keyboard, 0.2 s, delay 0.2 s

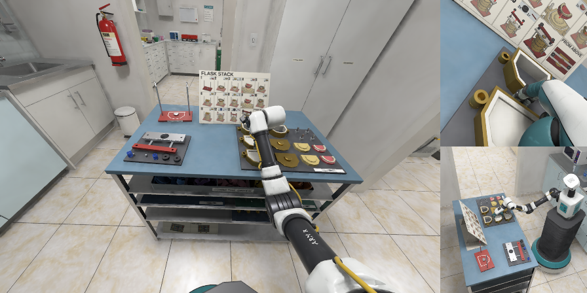R 192 447 580, 0 100 0, 2 0 100, 94, tips 15 -8 124, 24 101 125, 6 101 125, -10 40 66, -21 39 60. Base. Head -21 32. Camera 1329, 3 64 76, 100 -5 0

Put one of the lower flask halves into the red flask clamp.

> x4 thumb 0 -1 0 index 0 -3 0 middle 0 -3 0
